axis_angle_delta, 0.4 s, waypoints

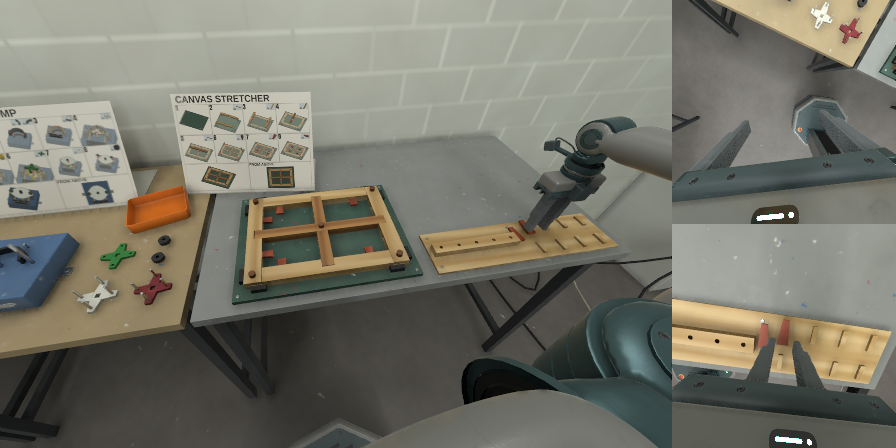R 353 -743 38, 0 0 -100, -26 -97 0, 32. L 340 432 302, 0 0 -100, 28 -96 0, 128. Base. Head -25 46. Camera 125 -35 565, 63 -29 -72, -42 -91 0

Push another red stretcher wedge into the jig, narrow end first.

right position: 0.0 0.2 0.0
left position: 0.0 0.0 0.0
base: 0.0 0.0 0.0
